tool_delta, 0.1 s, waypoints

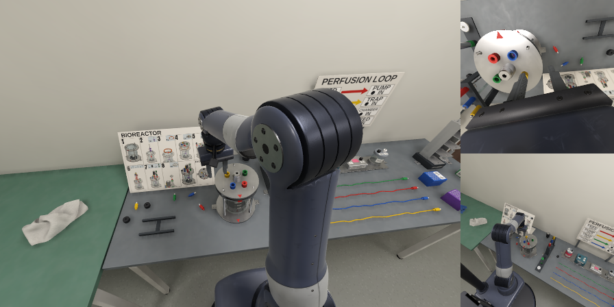R -47 511 437, 1 100 0, -95 1 -31, 46. Base. Head -7 44. Camera 763, 0 69 72, 100 0 0

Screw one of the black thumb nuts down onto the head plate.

R494569524500500470500 B500501501 E503500
